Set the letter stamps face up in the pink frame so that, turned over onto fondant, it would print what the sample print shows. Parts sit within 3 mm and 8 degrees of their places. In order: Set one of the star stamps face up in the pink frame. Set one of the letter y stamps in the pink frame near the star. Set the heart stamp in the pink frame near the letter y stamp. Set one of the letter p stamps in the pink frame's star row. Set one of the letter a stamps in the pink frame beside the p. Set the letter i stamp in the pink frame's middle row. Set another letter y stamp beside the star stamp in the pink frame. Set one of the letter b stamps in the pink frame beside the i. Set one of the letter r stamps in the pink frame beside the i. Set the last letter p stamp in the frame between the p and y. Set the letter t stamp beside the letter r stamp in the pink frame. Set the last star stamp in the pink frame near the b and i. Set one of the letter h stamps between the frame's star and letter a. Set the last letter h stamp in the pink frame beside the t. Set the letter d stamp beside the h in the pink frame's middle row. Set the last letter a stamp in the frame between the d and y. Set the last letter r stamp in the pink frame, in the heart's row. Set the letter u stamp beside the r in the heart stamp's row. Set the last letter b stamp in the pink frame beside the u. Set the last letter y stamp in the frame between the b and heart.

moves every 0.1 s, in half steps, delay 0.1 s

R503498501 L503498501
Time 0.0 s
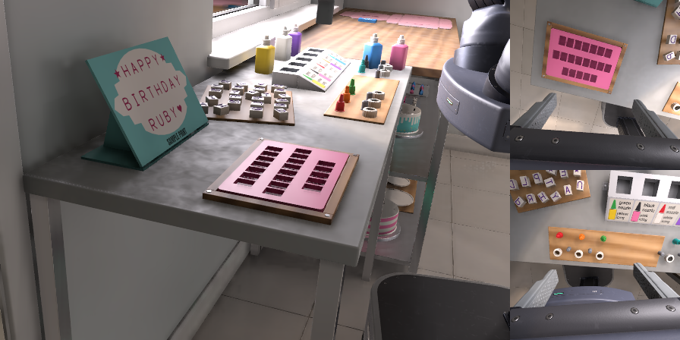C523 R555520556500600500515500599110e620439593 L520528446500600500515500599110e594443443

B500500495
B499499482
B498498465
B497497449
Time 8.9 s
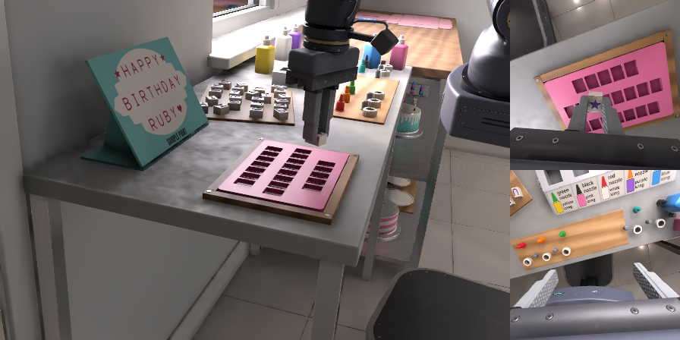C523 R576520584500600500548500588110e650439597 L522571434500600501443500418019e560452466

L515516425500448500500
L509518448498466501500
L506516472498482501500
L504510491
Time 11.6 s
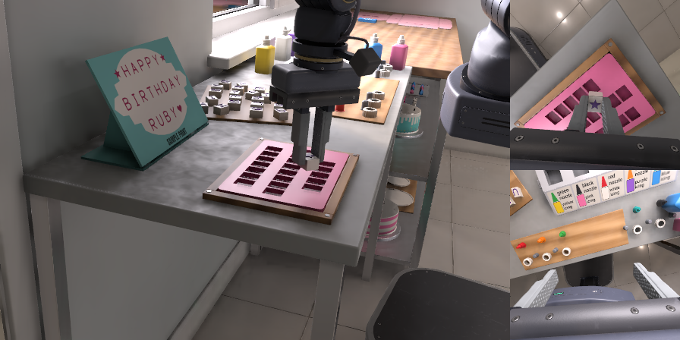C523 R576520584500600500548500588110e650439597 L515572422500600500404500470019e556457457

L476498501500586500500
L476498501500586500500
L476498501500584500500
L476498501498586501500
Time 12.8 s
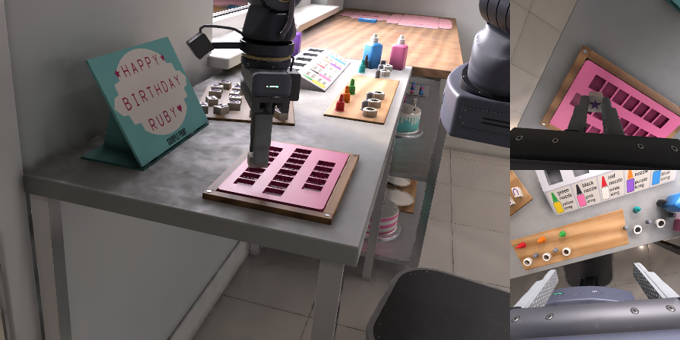C523 R576520584500600500548500588110e650439597 L499573422500600500493500600019e554465447

L488508502498548501500
L494506501498530501500
L500506500500514500500
hold
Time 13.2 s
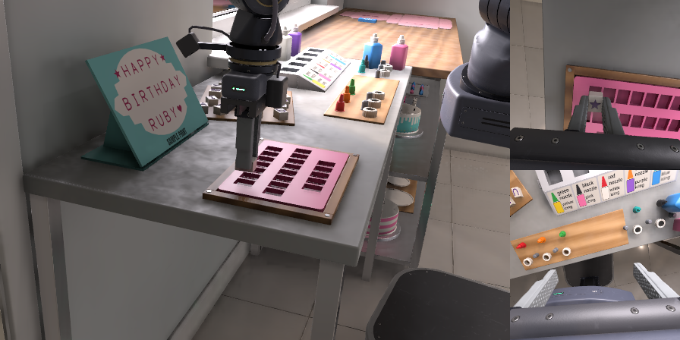C523 R576520584500600500548500588110e650439597 L495575422500600500531500595019e553468445

L501502502
hold
hold
hold
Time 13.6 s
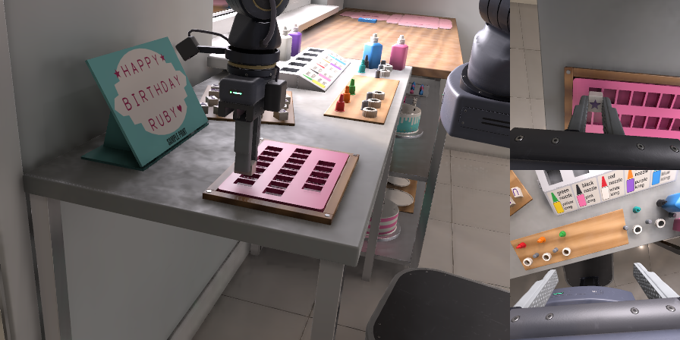C523 R576520584500600500548500588110e650439597 L495576422500600500531500595019e552468445

L504508498
L504518498
L504518500
L503512501
L503508501
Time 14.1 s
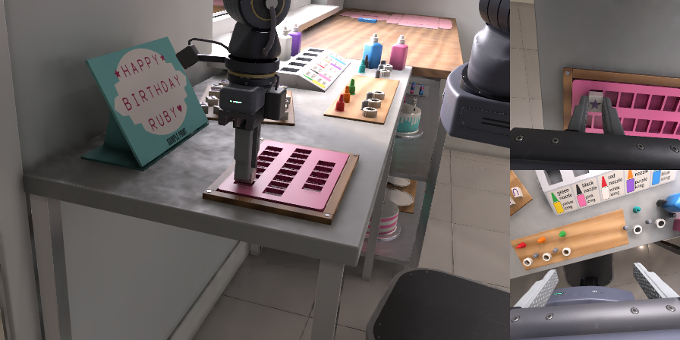C523 R576520584500600500548500588110e650439597 L496579422500600500531500595019e551470444

L503508501
L503506501
L503506501
hold
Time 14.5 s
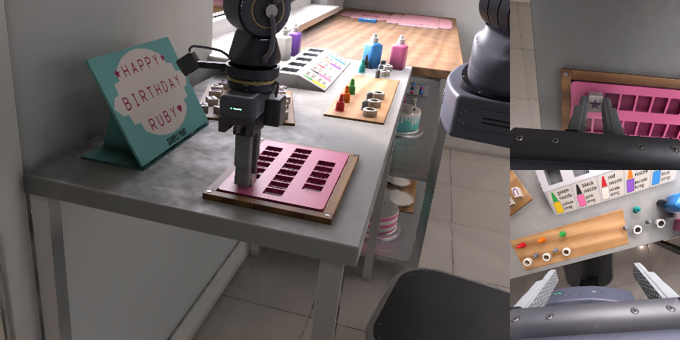C523 R576520584500600500548500588110e650439597 L496581422500600500531500595019e550471444

hold
L503498501500500500510
L503498501500500500507
hold
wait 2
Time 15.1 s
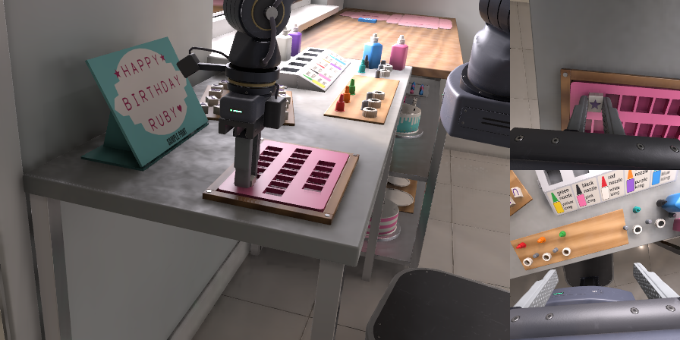C523 R576520584500600500548500588110e650439597 L496582422500600500531500595027e550471444

hold
L500496500
L500486500
L502476504
L502468512501504502500
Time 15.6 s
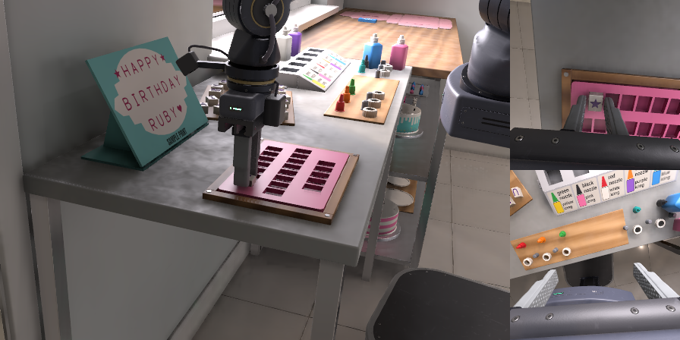C523 R576520584500600500548500588110e650439597 L495580422500600500531500595026e550471444

L501468524500510500500
L500468547500518500500
L499470571500526500500
L495474590500532500500
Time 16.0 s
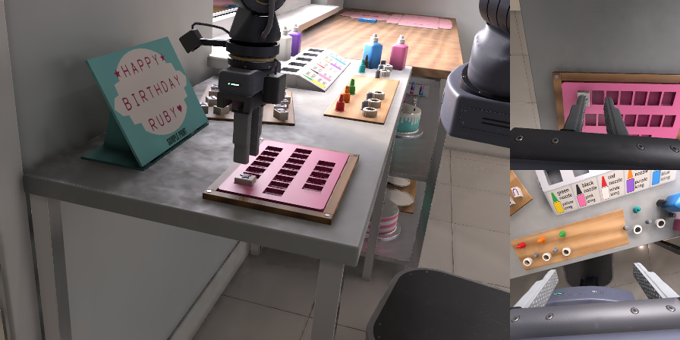C523 R576520584500600500548500588110e650439597 L495573431500600500542500591026e554465448

L495478602500536500500
L494484605500538500500e501484524
L496488604500538500500
L497492606500538500500
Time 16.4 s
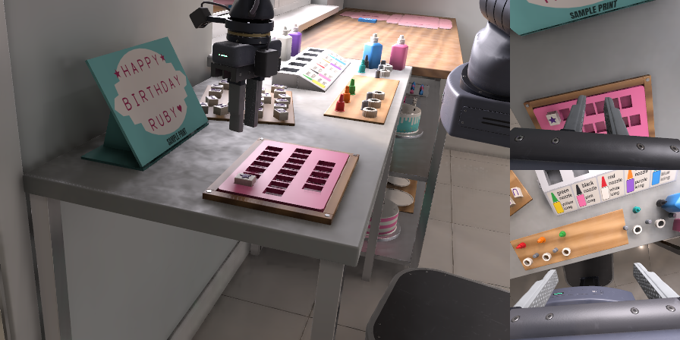C523 R576520584500600500548500588110e650439597 L493570453500600500565500576026e554461454

L496496604500538500500
L494498605500538500500
L496500604500536500500
L497498606500538500500
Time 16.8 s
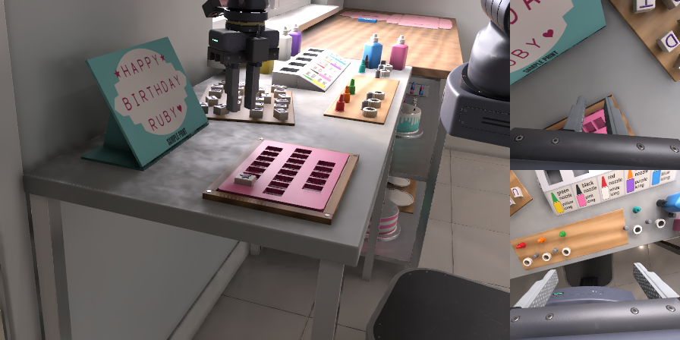C523 R576521584500600500548500588110e650439597 L492570475500600499583500555026e550461461

L496498608500538500500
L496498604501538502500
L494498605501538502500
L494500605500538500500
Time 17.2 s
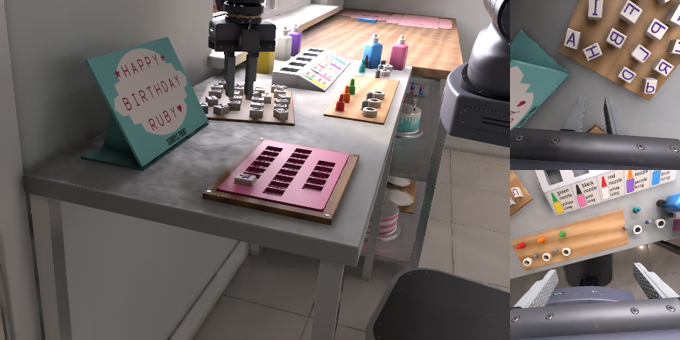C523 R576520584500600500548500588110e650439597 L490570497500600500596501530026e546463469

L496504604500538500500
L495508607502538499500
L496512599500536500500
L495516595501534502500
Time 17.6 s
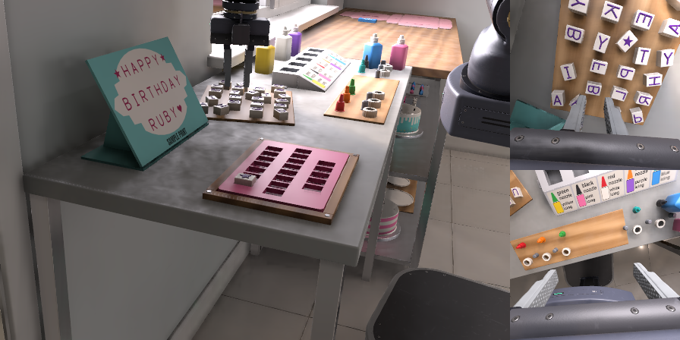C523 R576520585500600500548500588110e650439597 L489572519500600500600500503026e540469479

L498518582501530502500
L497520560500522500500
L500520534500512500500
L500514513
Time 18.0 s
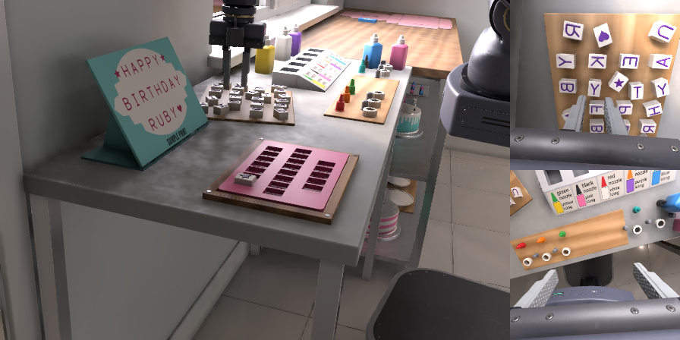C523 R576521585500600500548500588110e650439597 L488576533500600499599500486026e536475487

hold
hold
hold
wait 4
L502508499
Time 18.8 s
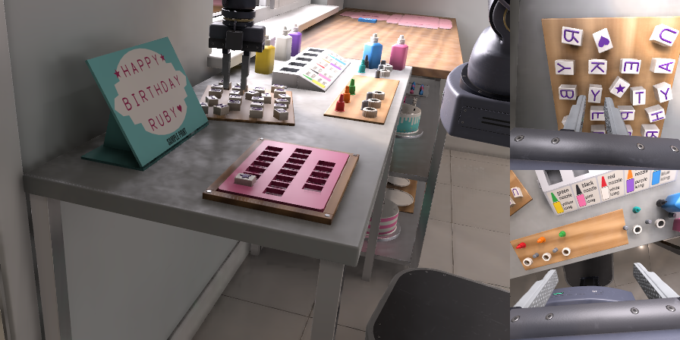C523 R576520585500600500548500588110e650439597 L488577533500600500599500486026e536475488

L502518499
L502520499
L500514500
L502508499
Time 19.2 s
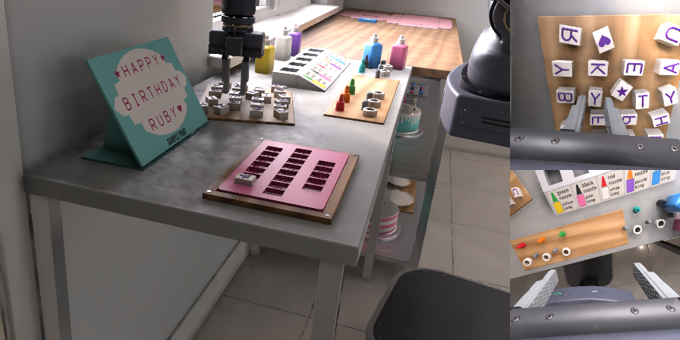C523 R576521585500600500548500588110e650439597 L488580533500600500599500486026e534477488

L502504499
hold
hold
hold
L503498501500502500487
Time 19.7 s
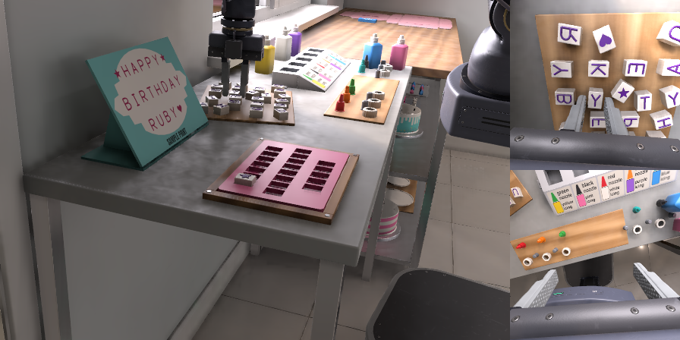C523 R576521585500600500548500588110e650439597 L488581533500600500599500486026e534477488

hold
hold
hold
hold
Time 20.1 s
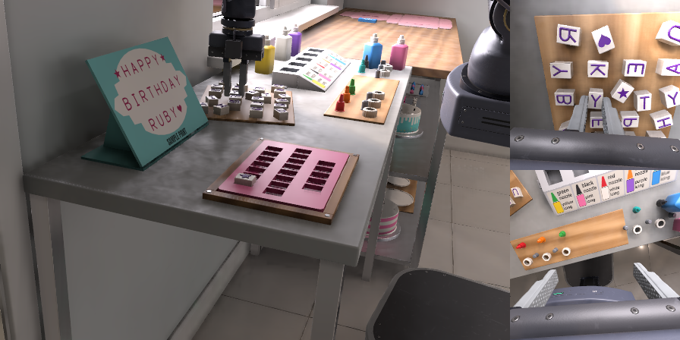C523 R576520585500600500548500588110e650439597 L488581533500600500599500485019e534477489

hold
L502492499500500500493
L502484499500500500504
L502476499
L502470499
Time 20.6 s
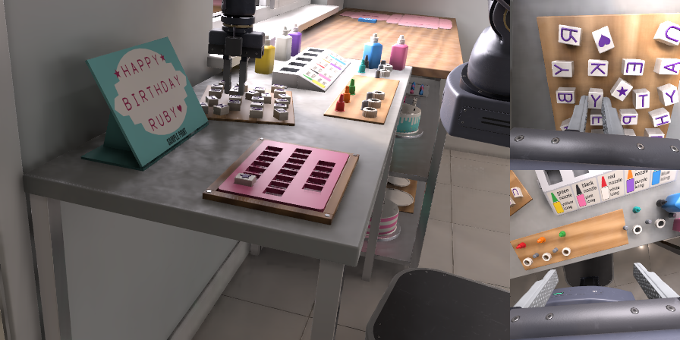C523 R576521585500600500548500588110e650439597 L488579533500600500599500485019e535476488

L503466494500498500500
L503468485500494500500
L507472462500486500500
L511476435500478500500
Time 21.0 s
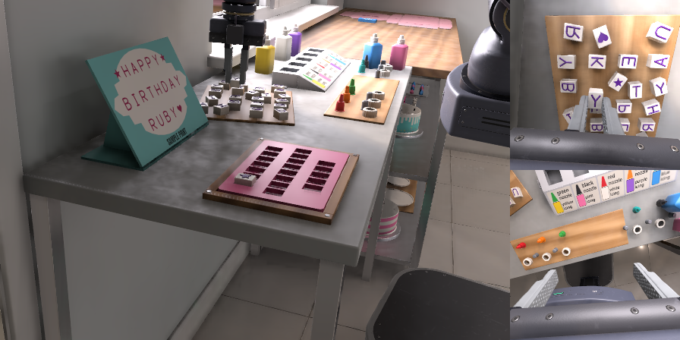C523 R576521585500600500548500588110e650439597 L488572529500600500599500490019e538472485

L515478413500472500500
L519480398500466500500
L520484391500462500500
L519490386500460500500
